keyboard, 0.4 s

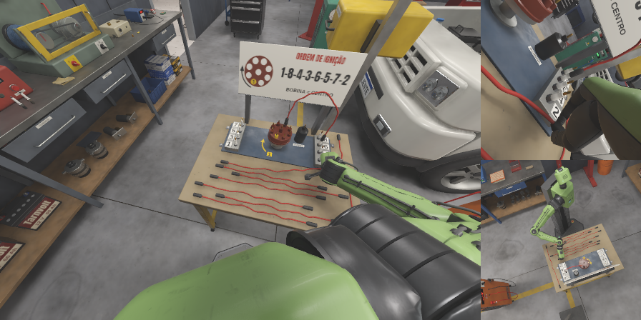R 390 620 370, 45 89 3, 15 -11 98, 3, tips 15 34 124, 16 60 125, 7 44 63, -10 42 56. Base. Head -18 56. Camera 698, 0 83 56, 100 0 0

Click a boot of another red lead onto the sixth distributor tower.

> a17 r21 w30 i6 j5 x3 middle 0 1 0
